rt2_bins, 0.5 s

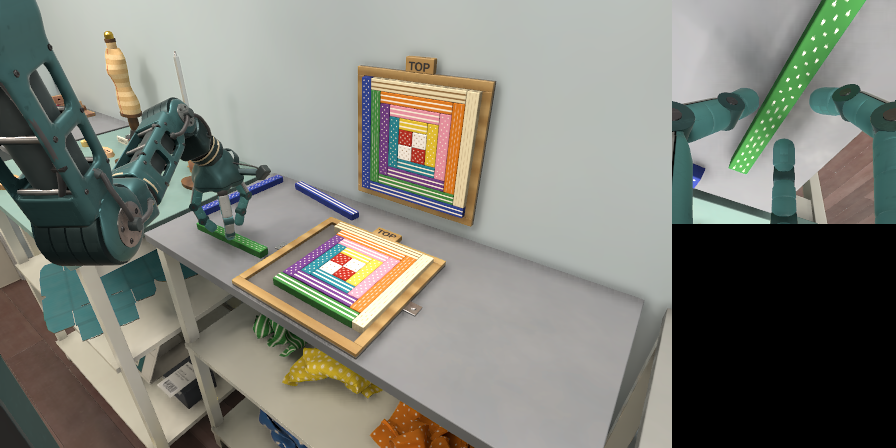R 270 335 40, 0 0 -100, -86 -50 0, 44, tips 0 -30 152, 26 15 152, -26 15 152. Base. Camera 216 -421 472, 31 80 -52, 93 -38 -3

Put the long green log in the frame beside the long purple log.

0 126 127 117 128 128 130 183 128 129 128 127 127 128 130 127 128 128 128 128
